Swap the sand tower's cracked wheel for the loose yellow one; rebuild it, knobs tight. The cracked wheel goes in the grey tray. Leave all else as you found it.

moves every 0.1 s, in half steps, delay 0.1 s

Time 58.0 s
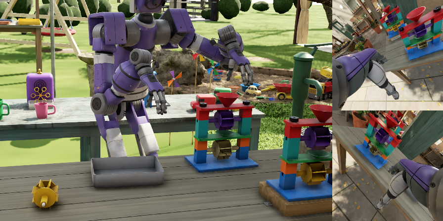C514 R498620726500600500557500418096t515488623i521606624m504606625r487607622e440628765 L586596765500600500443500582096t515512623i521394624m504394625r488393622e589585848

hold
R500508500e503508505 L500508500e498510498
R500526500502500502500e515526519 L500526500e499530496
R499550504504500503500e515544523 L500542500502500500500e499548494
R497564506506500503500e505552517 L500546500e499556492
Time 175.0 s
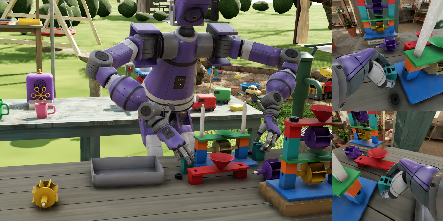C514 R527649661546587518538499408044t515517624i524576625m507576625r490540565e440574713 L604649703453586481463501593044t515483624i524424625m506424625r490460565e648574795

R477452494 L527448510500506500500t500513500i500487500m500487500r500500501
R484448510499500504500e476466512 L525446506499516496500t500517500i500484500m500484500
R495452530499502508500 L518444499497526491500t500514500i500487500m500486500e503448505
R505452545496502510500 L508440487498532490500i500492500e500448490
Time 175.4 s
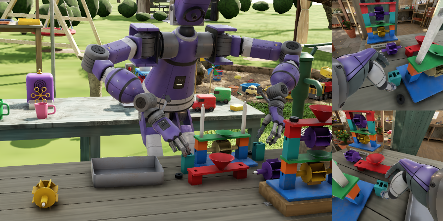C514 R524639662545588518538499407044t515517624i524576625m507576625r490540566e436567715 L608639704454587484470502596075t515498624i524408626m506408626r490460566e650564798

R508454552496502510500 L501436480498536490500e497460483
R507464546497502508500 L490438474496538489500e495478479
R505474535499502506500 L483440469496538489500
R504488525 L475446464496538489500
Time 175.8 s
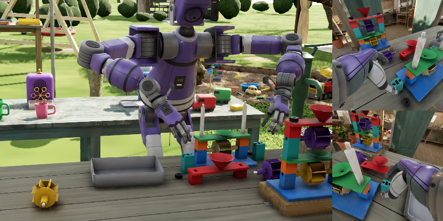C514 R525631671540591514536499407044t515517624i524576625m507576625r490540566e431566718 L608626700458590492495506600086t515504624i524402626m506403625r490460566e649558794

R501494516500500502500 L469450463496538489500
R501498508500500502500 L465458462495538491500
R499500504 L459460461496538489500
L455466463496538489500
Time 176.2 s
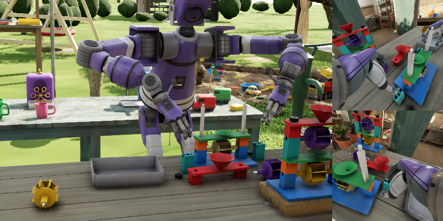C514 R525630674538591514535500407044t515517624i524576625m507576625r490540566e431565719 L602616693463593501523508597086t515504624i524403626m506403625r490460566e646558784

L451470462496538489500
L447476463496538489500e468494434
L443480465496536489500e464490436
L438486468496538489500e461494439
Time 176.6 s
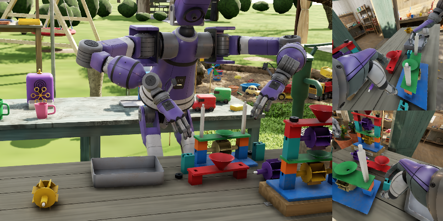C514 R525630674538591514536500407044t515517624i524576625m507576625r490540566e431565719 L592611685472596507549508587086t515504624i524403626m506403625r490460566e640557770

L437496474496536489500e459502439
L434506482496536489500e460504447
L431510489496536489500
L431522501496538489500
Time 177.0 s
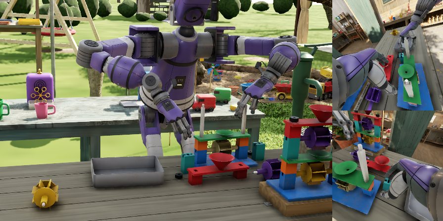C514 R525630674538591514536500407044t515517624i524576625m507576625r490540566e431565719 L579610680482598510570506571086t515504624i524403626m506403625r490460566e631557758

L438534510496536489500
L449542518495534491500
L460546524495528491500
L477540521497522493500
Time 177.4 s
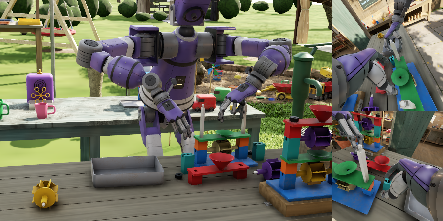C514 R525630674538591514536500407044t515517624i524576625m507576625r490540566e431565719 L568617683492599510586502551086t515504624i524403626m506403625r490460566e626561753

L488532514499516496500e494508497
L495520505498510498500
L497514504
L500508502500502500500
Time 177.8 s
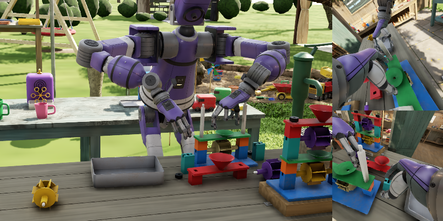C514 R525630674538591514536500407044t515517624i524576625m507576625r490540566e431565719 L565623685496599509591500542086t515504624i524403626m506403625r490460566e625563752

hold
hold
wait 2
L500510502
L499522504
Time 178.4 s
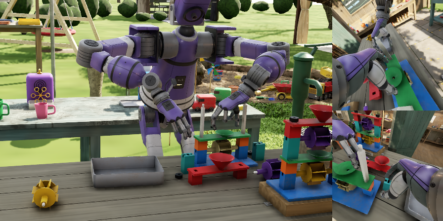C514 R525630674538591514536500407044t515517624i524576625m507576625r490540566e431565719 L565624685496599510591500541086t515504624i524403626m506403625r490460566e625564752

L499528504
L500528502t500497500i500502500m500503500
L498522502t500495500i500504500m500505500
L498516502t500495500i500504500
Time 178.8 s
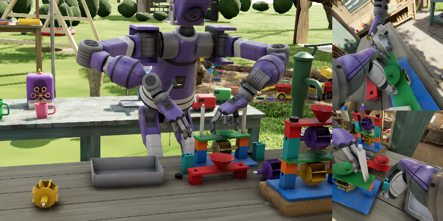C514 R525630674538591514536500407044t515517624i524576625m507576625r490540566e431565719 L565629686496599510591500541083t515502624i524404626m506404625r490460566e625567752

Lt500495500i500504500m500505500
Lt500495500i500504500m500505500
Lt500495500i500504500m500505500
Lt500495500i500504500m500505500
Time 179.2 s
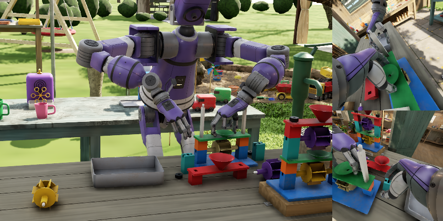C514 R525630674538591514536500407044t515517624i524576625m507576625r490540566e431565719 L565631686495599510591500541070t515495624i524409626m506411625r490460566e625567752

Lt500496500i500504500m500505500
Lt500496500i500504500m500505500
Lt500501500i500504500m501500500
Li500504500m500499500
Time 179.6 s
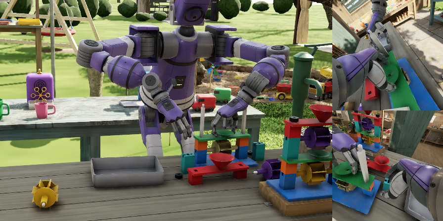C514 R525630674538591514536500407044t515517624i524576625m507576625r490540566e431565719 L565631686496599510591500541064t515493624i524414626m506415626r490460566e625567752

Lt500492500i500502500m500504499r500500499
Lt501482499i499505500m500509499r500500497
L500498500t501475497i499509499m500511498
L500486500i499510499r500500497
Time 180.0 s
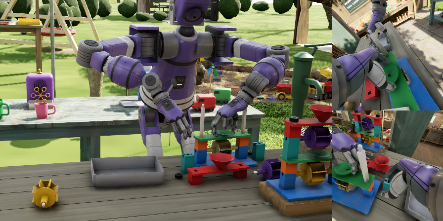C514 R525630674538591514536500407044t515517624i524576625m507576625r490540566e431565719 L565631686496599510591500541059t516490624i524415625m506416625r490460564e625567752

L500472500t500477497i499513499m500512498r500500497
L500456498t500479497e504468503
L500444500r500500497e504464503
L500438500t500478497
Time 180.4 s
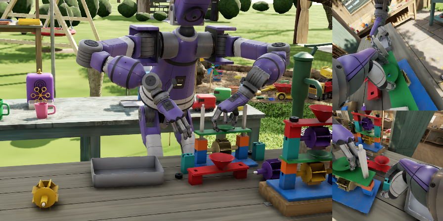C514 R525630674538591514536500407044t515517624i524576625m507576625r490540566e431565719 L565623686496599509591500541057t516489624i524415625m506418625r490460560e625562752

L500438500r500499497
L500440500
L500442500
L500440500r500499498e498464502
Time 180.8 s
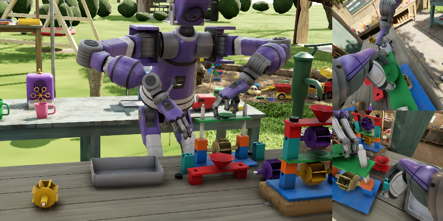C514 R525630674538591514536500407044t515517624i524576625m507576625r490540566e431565719 L565610686496599509591500541057t515489624i524415625m506418625r490459557e626557753

L500440500e498468502
L500438500e498466502
L502442500
L507438497500496500500
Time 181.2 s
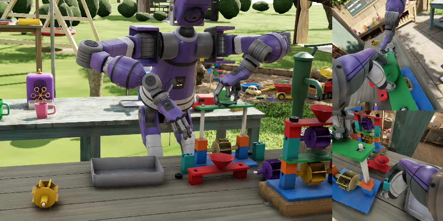C514 R525630674538591514536500407044t515517624i524576625m507576625r490540566e431565719 L565598686496599509591500541057t515489624i524415625m506418625r490458556e625550754

L515446494500492500500
L541454486500488500500
L564470480500486500500
L583498476500484500500
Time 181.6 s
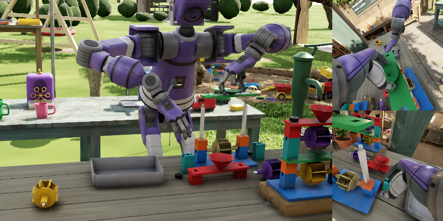C514 R525630674538591514536500407044t515517624i524576625m507576625r490540566e431565719 L572588684495599509588500548057t515489624i524415625m506418625r490458556e627547756

L591528478500480500500e522512518
L590556484502478500500
L583570489500478500500
L575582498500480498500
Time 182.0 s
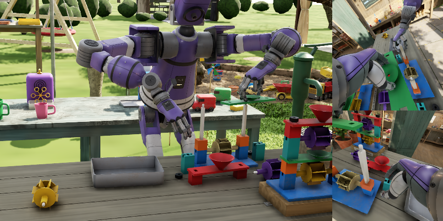C514 R525630674538591514536500407044t515517624i524576625m507576625r490540566e431565719 L590598680493599509580500560057t515489624i524415625m506418625r490458556e631552760

L568588505500478500500
L561592512500478500500e529534535
L556594515498478500500
L554594517500478498500t502478497r500499500
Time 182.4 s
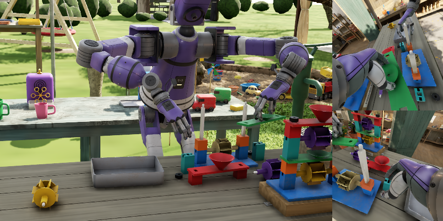C514 R525630674538591514536500407044t515517624i524576625m507576625r490540566e431565719 L603617682492599507569500572057t515489624i524415625m506418625r490458556e637560766

L552598516500476500500
L550600514500476500500e513540522
L547598509500478500500e506538515
L538588504500480498500e499536504
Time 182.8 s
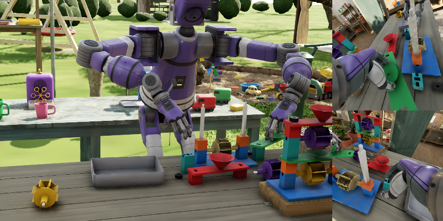C514 R525630674538591514536500407044t515517624i524576625m507576625r490540566e431565719 L614637685491599506556500583057t515489624i524415625m506418625r490457556e640569771

L528576500500482500500e497536504
L519558497498486500500e496526499
L510544498500490500500
L504526499500492498500
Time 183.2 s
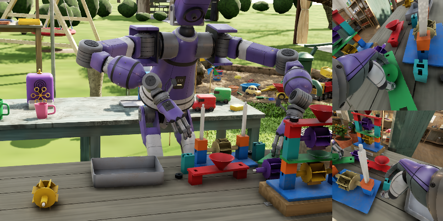C514 R525630674538591514536500407044t515517624i524576625m507576625r490540566e431565719 L618650685490599505548500588057t515489624i524416625m506418625r490457556e639575770

L502518498
L500508500500496500500
hold
hold
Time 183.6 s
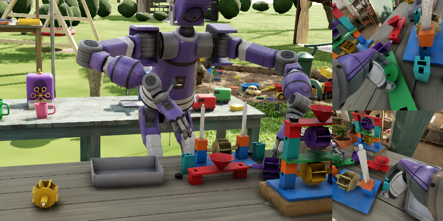C514 R525630674538591514536500407044t515517624i524576625m507576625r490540566e431565719 L618653685490599505545500589057t515489624i524416625m506418625r490457556e639575770

hold
L500500500
hold
hold
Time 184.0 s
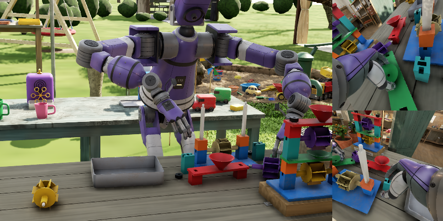C514 R525630674538591514536500407044t515517624i524576625m507576625r490540566e431565719 L618653685490599505545500589057t515489624i524416625m506418625r490457556e639575770

L500506500502500502500t503478497m500509499
L500512500503498507500
L500516500505496509500
L500518500505496509500
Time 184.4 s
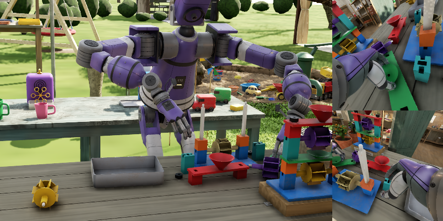C514 R525630674538591514536500407044t515517624i524576625m507576625r490540566e431565719 L618655685487599507543500590057t516489624i524416625m506418625r490457556e638578770

L500518500
L500518500t501483498i499509499m500507499
Lt500494500i500503500m500502500
Lt500501500i500499500m500499500
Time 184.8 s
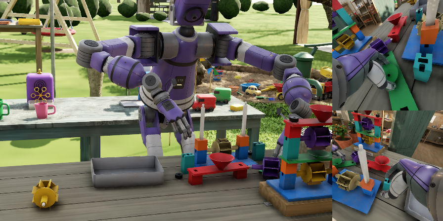C514 R525630674538591514536500407044t515517624i524576625m507576625r490540566e431565719 L618658685484598508543500590058t516490624i524416625m506418625r490457556e637581769

Lt500501500i500499500
Lt500501500i500498500m500498500
L500500500t500502500i500497500m500497500
Lt500506500i500494500m500493500r500501502
Lt500511500i500490500m500486500r500501505
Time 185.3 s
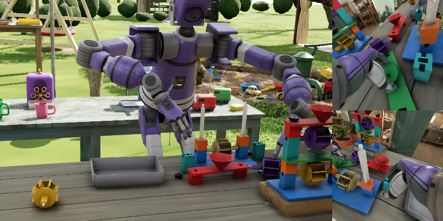C514 R525630674538591514536500407044t515517624i524576625m507576625r490540566e431565719 L618658685484598508543500590066t516494624i524411625m506414625r490457556e637580769

Lt499510500i500491500m500483500r500503506
Lm500486500r500502506
Lr500501505
R508496503 L502490498m500502500
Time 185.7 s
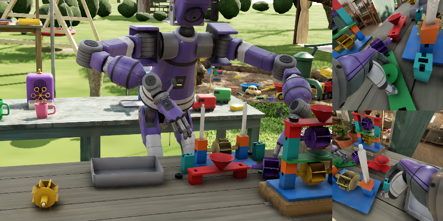C514 R525630674538591514536500407044t515517624i524576625m507576625r490540566e431565719 L618658685484598508543500590089t515504624i524402625m506396625r490460564e637580769

R517492507 L504476499t500498500i500502500m500502500r500500502
R531490511 L504458499500494502500t500493500i500508500m500507500
R544492515 L504444501501484504500t500488500i500513500m500511500
R546498517 L497432508501474508500t500488500i500513500m500513500e526444528
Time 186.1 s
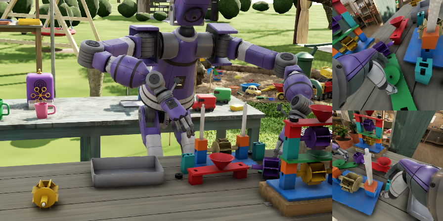C514 R531628676538591514536500407044t515517624i524576625m507576625r490540566e434566716 L619650685483598507538500592074t515497624i524411625m506404625r490460566e639576771

R536506514 L488424514500466510500t500488500i500513500m500513500
R523508510 L476426523500464512500t500490500i500506500m500512500
R513508506 L465430529500462512500t500497500i500505500m500511500
R508506503 L458442534502462512500t500498500m500505500
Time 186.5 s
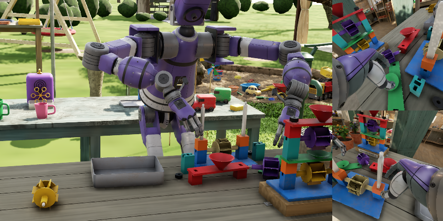C514 R536629679538591514536500407044t515517624i524576625m507576625r490540566e438567713 L614635689475597502514502599048t515485624i524422625m506420625r490460566e644562779

L448446536502460514500t500501500i500501500m500499500e512452538
L440460537502462514500t500493500i499504500m500502500r500500499e512490538
L432472534502462514500t500498500i500501500m500502500r500500501
L431490530500462512500t500494499i500503500m500504500r500499500
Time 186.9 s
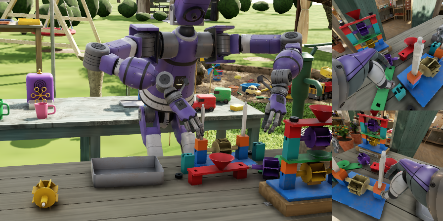C514 R537630679538591514536500407044t515517624i524576625m507576625r490540566e439567713 L602626696466594494487501599042t515481625i524425625m506423625r490460565e647557786

L432506522500466510500t500501500i500498500m500501500r500500501
L449516512501474508500t500502500
L467518507499482506500
L481514503499488506500
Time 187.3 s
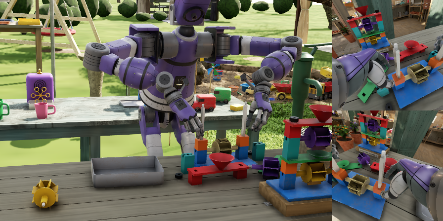C514 R537630679538591514536500407044t515517624i524576625m507576625r490540566e439567713 L591628699463592487468500595043t515482624i524424625m506424625r490460566e647562785

L490510500499492504500
hold
L500502500500498500500
L500500500
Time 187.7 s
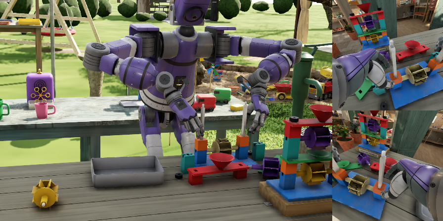C514 R537630679538591514536500407044t515517624i524576625m507576625r490540566e439567713 L590630699462591485464500593044t515483624i524424625m506424625r490460566e646564784

hold
hold
R504510501 L496510499
R510522504 L490520496
R515534504 L487532494
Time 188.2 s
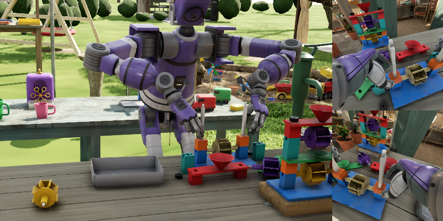C514 R538632679538591514536500407044t515517624i524576625m507576625r490540566e439569713 L589632699462591485464500593044t515483624i524424625m506424625r490460566e646565783

R517538505e518518491 L483538493e492518476
R515534504e518516491 L485536496
R509528505t500503500i500498500m500497500e513514494 L488528496t500497500i500503500m500502500
R507520505t500505500i500496500m500495500 L492520497t500495500i500505500m500504500
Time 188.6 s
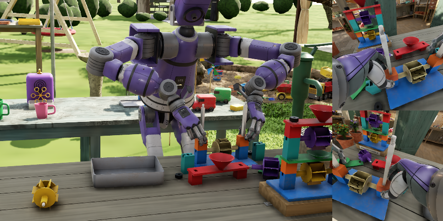C514 R540639680538591514536500407043t515518624i524576625m507575625r490540566e443572711 L586638697462591485464500593043t515482624i524424625m506425625r490460566e644569779

R506514503i500496500m500495500 L494514499t500495500m500504500
Rt500504500i500496500m500495500 Lt500496500i500505500m500504500
R500502498500502500500t500504500i500496500m500495500 L500502500t500496500i500505500m500504500
Ri500496500m500495500 Lt500496500i500505500m500504500
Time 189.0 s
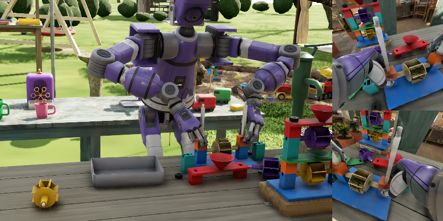C514 R541640680538591514535500406031t515523624i524570625m507569625r490540566e444573711 L585640697462591485464500593031t515477624i524431625m506430625r490460566e644570778

R500500500500500500500t500504500i500496500m500495500 Lt500496500i500502500m500504500
Rt500501500i500496500m500499500 Lt500496500i500499500m500504500
Rt500499500i500496500 Lt500496499i500502499m500501499
Rt500504499i499499500m500496499 Lt501489497i499507498m500504498r500500497
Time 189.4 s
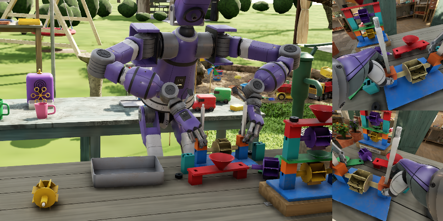C514 R541640680538591514535500406028t515524625i524567625m507567626r490540566e444573711 L585640697462591485464500593027t515474625i524432625m506432625r490460566e644570778

Rt501513497i499496499m499492497r500500498 Lt501481494i499511497m500508496
R500498500t502521494i499493498m499489496r500500497 L500498500t502480494m500510497r500500497
R500486500t502522494i499491498m499489496r500500497 L500488500i499511498r500500497
R500470500i499491497r500500497 L500472500r500500497
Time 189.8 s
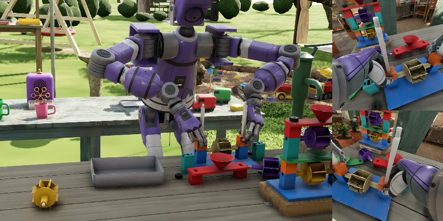C514 R541640680538591514535500406025t515526624i524566625m506565625r490540563e443573711 L585639697462591485464500593025t515473624i524433625m506433625r490460563e644570778

R500454500r500500497 L500456500r500500497
R500446500 L500446500t502480494r500500497
R500440500r500501497 L500440500e503464507
R500438500 L500440500r500499497e503462507
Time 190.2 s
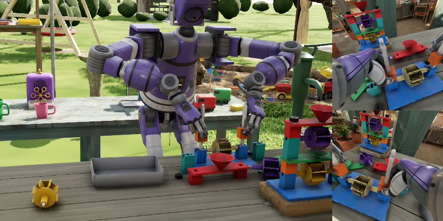C514 R541629680538591514535500406025t515526624i524566625m506565625r490541560e442568711 L585629697462591485464500593025t515473624i524433626m506433625r490460559e645564780

R500438500 L500440500e501466506
R500442500t501521494r500501498 L500444500e501468506
R500438500 L500440500r500499499
R500440502 L500442500
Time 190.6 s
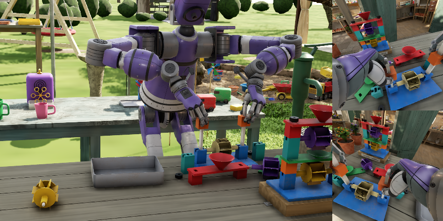C514 R541617680538591514535500406025t515526624i524566625m506565626r490542557e441562712 L585617697462591485464500593025t515473624i524433626m506433625r490459556e645557782

R500438500e495468503 L500440500
R500440500e497464504 L500440500r500499499
R500440500 L500440500
R500436500r500501499 L500440500
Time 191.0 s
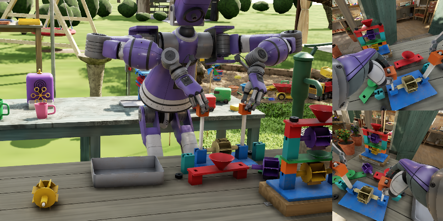C514 R541604680538591514535500406025t515526624i524566625m506565626r490542557e440555713 L585604697462591485464500593025t515473624i524433626m506433625r490457555e645551783

R500442502 L500444500
R496440501 L502444500
R479450505 L515454504e501478518
R458466508 L531470509
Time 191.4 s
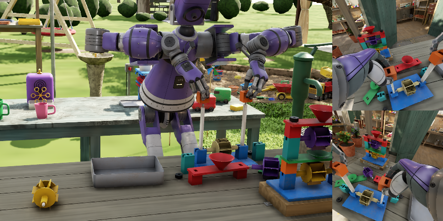C514 R540592681538591514535500406025t515526624i524566625m506565626r490543556e438551714 L586594697462591485464500593025t515473624i524433626m506433625r490457555e645547786

R442494511e450506537 L546492515
R435520512500498500500e447512542 L554512519
R442558511 L553536521
R446586510 L550548518
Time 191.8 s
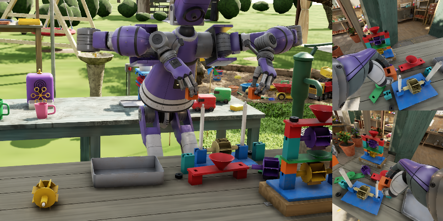C514 R527595683538591514536500407025t515526624i524566625m506565626r490543556e428554722 L596595701462591485464500593025t515473624i524433626m506433625r490457555e648550794

R458606508 L540544514
R473612506500498500500 L529530511
R483612503 L521516507
R488616502e500530498 L515510506
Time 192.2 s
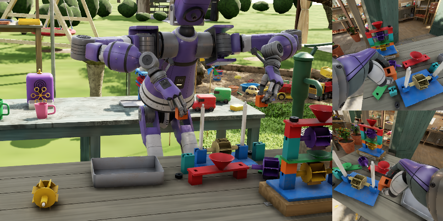C514 R521618684538591515537500407025t515526624i524566625m506565626r490543556e423563726 L603602704462591485464500593025t515473624i524433626m506433625r490457555e650554800

R490616500 L508504503
R492608501
R492604501 Lt503480494
R496586501500498500500 L500500500
